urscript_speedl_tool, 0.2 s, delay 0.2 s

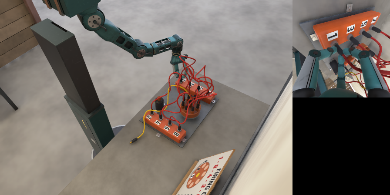R 148 1074 1052, 17 76 -62, 19 -64 -74, 14, tips 0 -22 153, 12 7 150, -9 5 148. Base. Camera 1180, -6 77 64, 100 8 0

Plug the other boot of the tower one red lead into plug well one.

speedl(in_tool([-0.001, 0.001, 0.016, 0.00, 0.00, 0.00]), a=5)
rq_move(255)
set_thumb([0.000, 0.000, 0.000])
set_index([0.000, 0.000, 0.000])
set_middle([0.000, 0.000, 0.000])
set_base([0.000, 0.000, 0.00])
